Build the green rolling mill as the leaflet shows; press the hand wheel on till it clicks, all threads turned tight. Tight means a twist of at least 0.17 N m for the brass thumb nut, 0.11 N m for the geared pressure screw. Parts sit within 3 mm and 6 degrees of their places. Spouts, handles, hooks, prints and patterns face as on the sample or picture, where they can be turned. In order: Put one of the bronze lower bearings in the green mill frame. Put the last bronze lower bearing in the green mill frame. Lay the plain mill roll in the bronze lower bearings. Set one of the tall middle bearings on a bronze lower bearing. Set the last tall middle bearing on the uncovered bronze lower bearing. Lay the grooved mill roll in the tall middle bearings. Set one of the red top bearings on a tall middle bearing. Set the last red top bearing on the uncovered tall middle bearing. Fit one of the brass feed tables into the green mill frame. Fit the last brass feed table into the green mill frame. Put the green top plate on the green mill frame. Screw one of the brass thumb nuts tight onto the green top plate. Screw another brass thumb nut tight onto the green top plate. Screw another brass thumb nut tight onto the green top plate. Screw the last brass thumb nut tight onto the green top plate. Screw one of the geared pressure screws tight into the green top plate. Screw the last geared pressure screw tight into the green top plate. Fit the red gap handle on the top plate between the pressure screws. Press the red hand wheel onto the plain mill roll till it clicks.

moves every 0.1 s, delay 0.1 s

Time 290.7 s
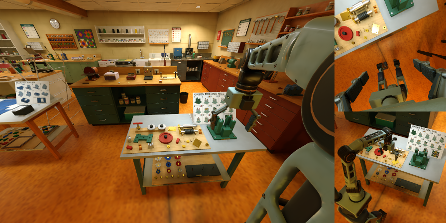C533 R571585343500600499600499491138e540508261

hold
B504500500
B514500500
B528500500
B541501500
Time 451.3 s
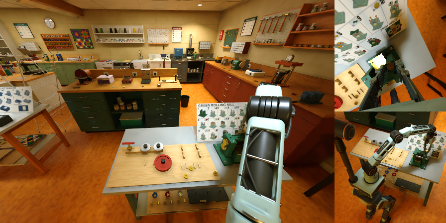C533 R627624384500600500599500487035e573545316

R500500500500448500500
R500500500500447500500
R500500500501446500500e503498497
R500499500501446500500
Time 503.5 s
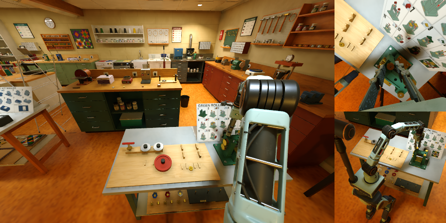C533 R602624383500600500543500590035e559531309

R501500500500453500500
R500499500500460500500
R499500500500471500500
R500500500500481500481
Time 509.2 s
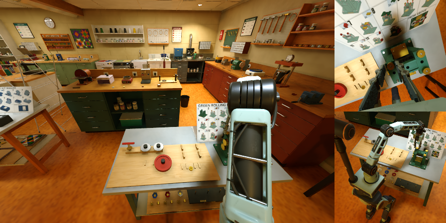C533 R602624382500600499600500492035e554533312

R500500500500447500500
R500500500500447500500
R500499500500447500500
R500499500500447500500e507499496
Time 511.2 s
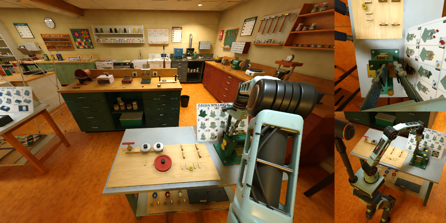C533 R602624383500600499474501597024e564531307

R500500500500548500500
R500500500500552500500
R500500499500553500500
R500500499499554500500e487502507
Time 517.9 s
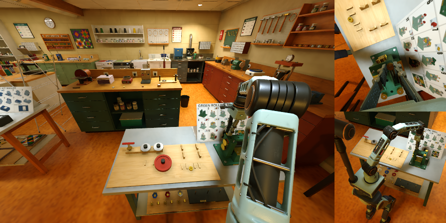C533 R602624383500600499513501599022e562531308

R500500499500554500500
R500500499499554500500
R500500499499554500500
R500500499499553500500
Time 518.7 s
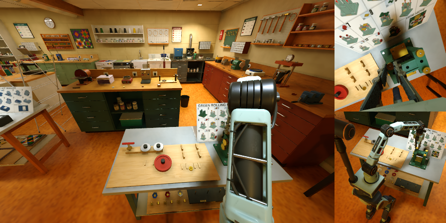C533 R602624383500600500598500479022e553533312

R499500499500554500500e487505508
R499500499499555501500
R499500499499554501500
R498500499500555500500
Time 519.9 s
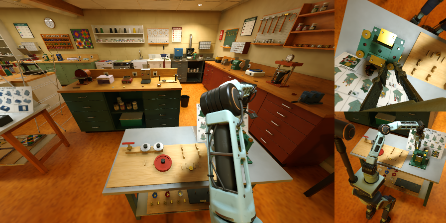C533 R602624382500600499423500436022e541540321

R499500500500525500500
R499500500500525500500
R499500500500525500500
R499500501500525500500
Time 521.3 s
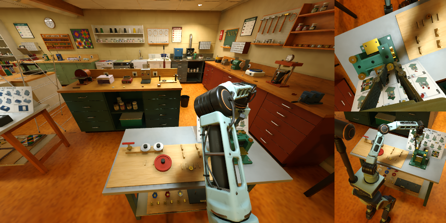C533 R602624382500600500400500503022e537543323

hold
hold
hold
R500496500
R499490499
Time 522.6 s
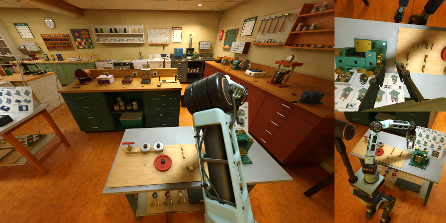C533 R583625372500600500411500454037e526530310

R460526477500469500500
R460526477500469500500
R461526477499470500500
R461526478499470500500
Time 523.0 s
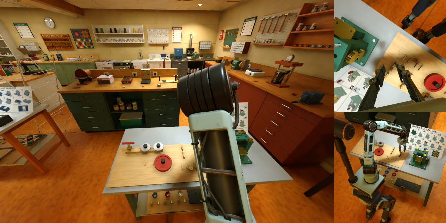C533 R568635363500600500437501422037e520523299

R461525479500471500500
R463524479500472501500
R467522480500474501500
R474518485500480500500
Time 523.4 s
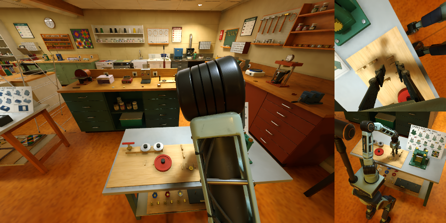C533 R550647353501600500478501402037e519520293

R480513489500485500500
R488508493500491500500
R494503496499496501500
R498501499
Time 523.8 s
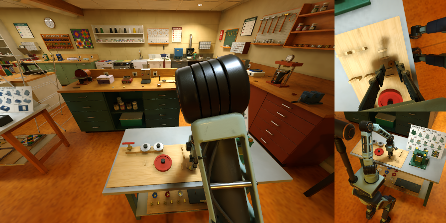C533 R540655347501600501508501400037e518519291

R500500500500500500500
R500500500
hold
R500503500
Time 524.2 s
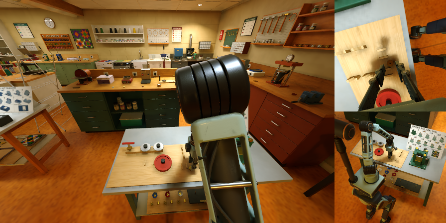C533 R539655347500600500509500400037e518519291

R501508500
R501513500
R501516500
R500513500
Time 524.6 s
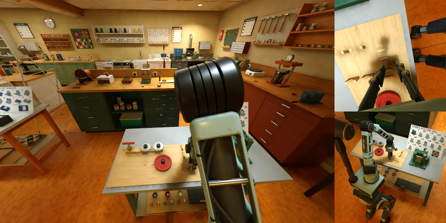C533 R539658347500600500509500400037e517521294

R500508500
R500504500
hold
hold
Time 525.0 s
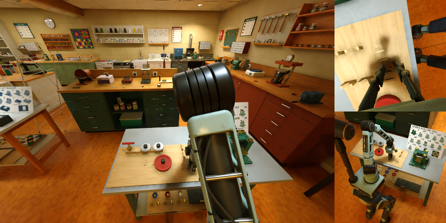C533 R539662347500600500509500400037e517523297

R500500500500500500479
hold
hold
hold
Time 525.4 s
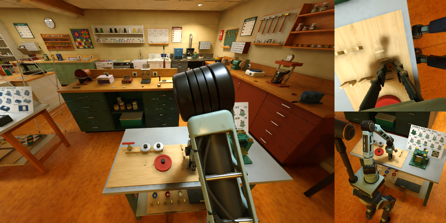C533 R539662347500600500509500400030e517523297

hold
hold
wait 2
R500494500
R501486500500498500500
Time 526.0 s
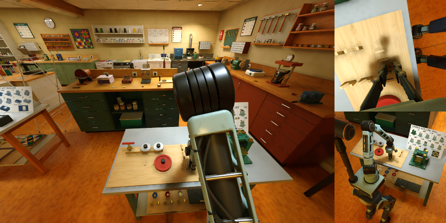C533 R539662347500600500509500400023e517523297

R504478501500492500500
R509473503500486500500
R514477505500478500500
R518484506500472500500
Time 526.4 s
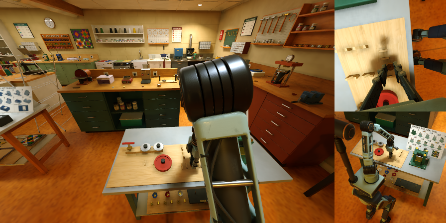C533 R541654347500600500520500402023e520519291

R520488507500469500500
R520488507500469500500
R520488506500469500500
R520488506500469499500
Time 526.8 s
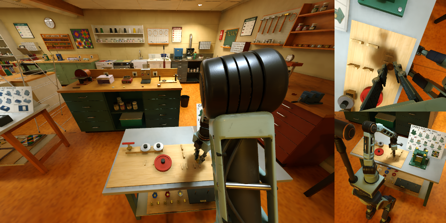C533 R550647350500600500561500421023e527517290

R520488507500468499500
R519488507500468500500
R520488506500469500500e509500501
R520488506500469500500
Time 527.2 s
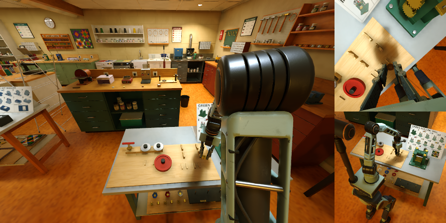C533 R559642353500600500591500459023e533516289

R519488506500468499500
R520488506500468499500
R520488507501468500500
R520488507501468500500
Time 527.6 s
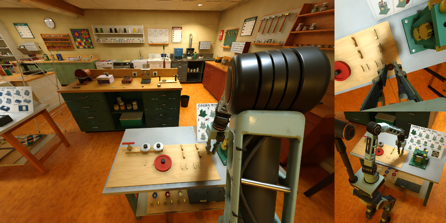C533 R567636355500600499600500506023e538516290

R520488506500468500500
R520488506500468500500
R520488507500469499500
R519488507500469499500
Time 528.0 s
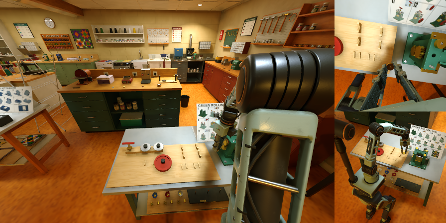C533 R575632358499600500588501547023e543516290

R520488507500468500500
R520489506500469500500
R520488506501469500500
R520488506501468500500
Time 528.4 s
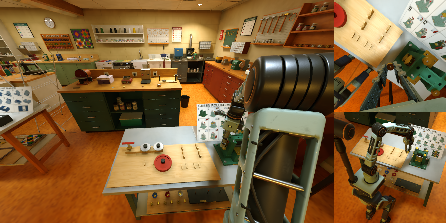C533 R585626361500600499552501586023e548518291

R520488506500468499500
R520488506500468499500
R519488507500468500500
R520489506500469500500
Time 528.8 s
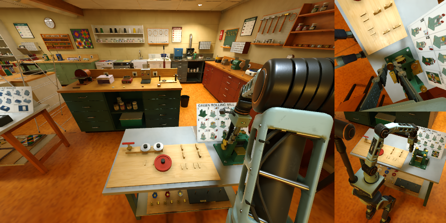C533 R594620364500600499506501600023e553519292

R518491505500472500500
R515492505501476500500
R510499503501484500500e503503504
R505506501500492499500e500503505
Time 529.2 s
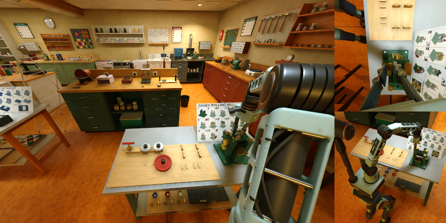C533 R602616366500600500464500593023e558521294

R501506501
hold
hold
hold
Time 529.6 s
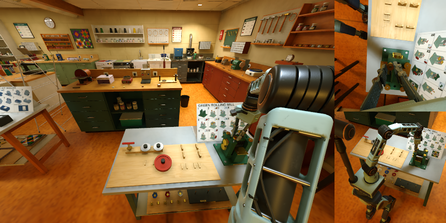C533 R603618366500600499457501590023e558522295

R499503500500500501500
R498506500
R499507500
R499506500
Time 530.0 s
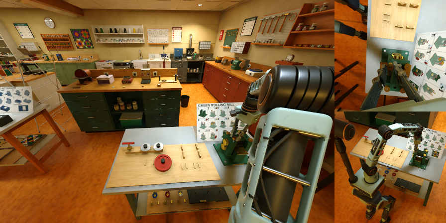C533 R603620367499600500457500590023e559522296

R500506500
R500506500
R500507500
R500506500
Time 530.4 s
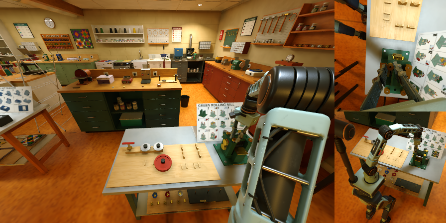C533 R603622367499600499457500590023e559522296

hold
hold
R500501500500512500504
R500501500500527500500
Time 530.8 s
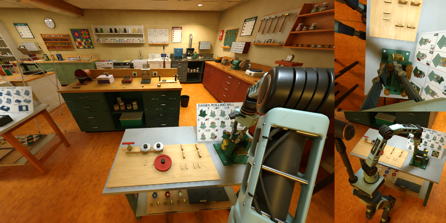C533 R603623367499600499459500591023e559523297

R500501500500539500500
R500501500500546500500
R500501500499551500500
R500501500499552500500
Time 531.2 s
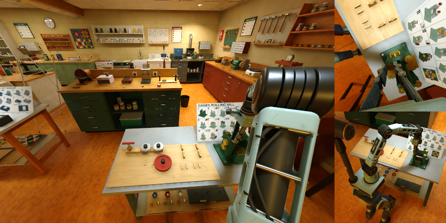C533 R603623367500600500510500600023e557523298

R500501499499551500500
R500501499500551500500e489502507
R500501499499551501500
R499501498499551501500
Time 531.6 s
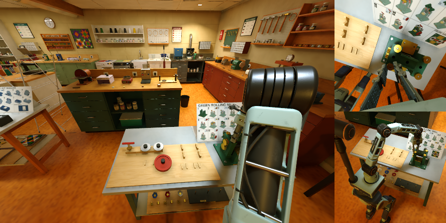C533 R603623367500600500577500564023e553523300

R499501498499551500500
R499501498499550500500
R499501498499550501500
R499501498499552501500e488505510
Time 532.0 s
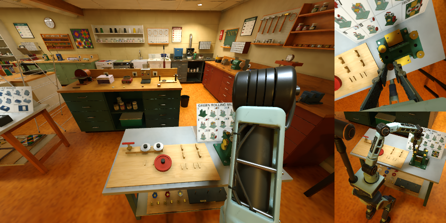C533 R603623367500600500598500482023e549524303

R498501498499551501500
R498502498499551501500
R498502498499551501500
R498502499499551501500
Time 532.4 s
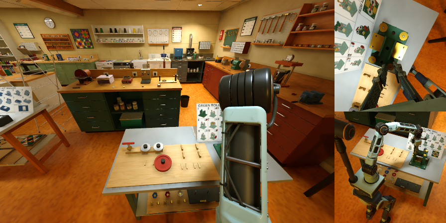C533 R603623367500600500565500424023e544526306

R498502499499550501500
R497502499499551501500e487509511
R497502499499551501500
R497502499499552501500
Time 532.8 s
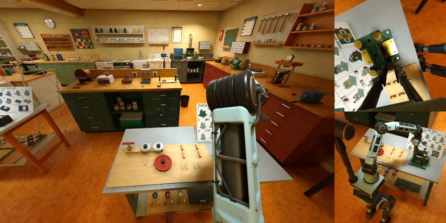C533 R603623367500600500484500401023e540529310

R498502500499550501500
R498502500499549501500
R498502500499545500500e488511511
R498502500500537500500
